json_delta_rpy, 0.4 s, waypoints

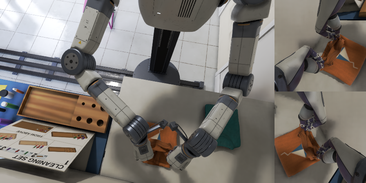R 613 -15 122, -15 -8 -99, 86 49 -17, 0, tips 14 42 125, 21 54 126, 4 54 125, -13 47 122, -28 49 109. L 615 111 124, -14 8 -99, -85 50 16, 0, tips 15 -39 124, 21 -51 126, 3 -48 124, -13 -47 122, -28 -49 109. Base. Camera 600 -39 893, -29 -8 -95, -19 98 -2

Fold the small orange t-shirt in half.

{"right": {"position": {"x": 33.6, "y": 0.3, "z": -34.7}, "rotation": {"roll": -1.2, "pitch": 1.8, "yaw": 0.1}, "thumb": {"thumb_x": 6.2, "thumb_y": 36.8, "thumb_z": -20.3}, "index": {"index_x": -1.6, "index_y": -22.8, "index_z": -10.9}, "middle": {"middle_x": 0.7, "middle_y": -10.2, "middle_z": -4.8}, "ring": {"ring_x": 0.0, "ring_y": 0.4, "ring_z": -0.1}, "little": {"little_x": 0.2, "little_y": 0.8, "little_z": 0.0}}, "left": {"position": {"x": 32.9, "y": 0.4, "z": -34.8}, "rotation": {"roll": 1.4, "pitch": 2.3, "yaw": 0.1}, "thumb": {"thumb_x": 5.7, "thumb_y": -34.7, "thumb_z": -19.0}, "index": {"index_x": -2.5, "index_y": 22.7, "index_z": -11.2}, "middle": {"middle_x": 2.1, "middle_y": 7.2, "middle_z": -4.4}, "ring": {"ring_x": 0.1, "ring_y": -0.7, "ring_z": 0.4}}, "base": {"forward": 0.0, "left": -0.1, "turn_left": 0.0}}
